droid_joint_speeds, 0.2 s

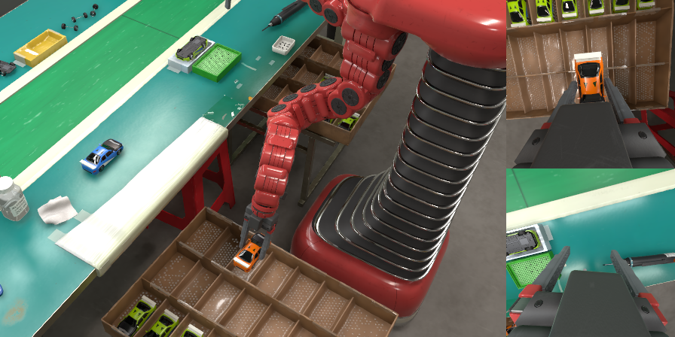R joints -59 26 37 10 11 -39 12, 673 -121 874, 16 -8 -98, -32 -95 2, 80. L joints 79 0 -29 32 -57 -32 -24, 205 549 620, 2 30 -95, 100 -4 1, 53. Torso joints 544. Camera -218 1321 1945, 32 -58 -75, -86 -52 3

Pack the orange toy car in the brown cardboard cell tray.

[0.01, 0.00, -0.01, 0.00, -0.01, 0.00, 0.00, 0.00, 0.43, -0.14, -0.01, 0.00, 0.33, 0.11, -0.39, 0.46, -0.003]
